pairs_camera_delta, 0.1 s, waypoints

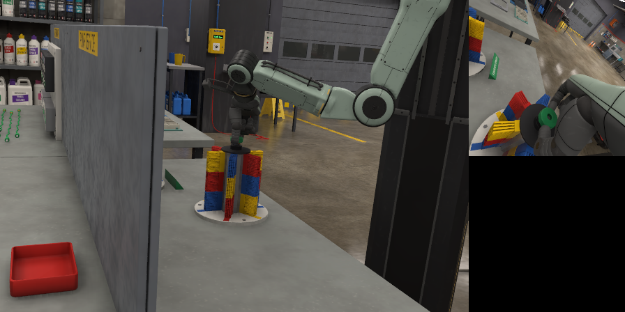R 10 -36 1457, -9 97 23, 20 -21 96, 18, tips 22 31 128, 23 81 130, 8 55 75, -13 52 68. Base. Camera 510, 7 -97 -23

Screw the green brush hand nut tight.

position x=-1 y=+0 z=+1 rotation rx=-1.3 ry=+13.1 rz=+2.7 grip=-2 thumb thumb_x=+0 thumb_y=+0 thumb_z=+0 index index_x=+0 index_y=-1 index_z=+0 middle middle_x=+0 middle_y=-1 middle_z=+1 ring ring_x=+0 ring_y=-1 ring_z=+0 | base forward=+0 left=+0 turn_left=-0.1
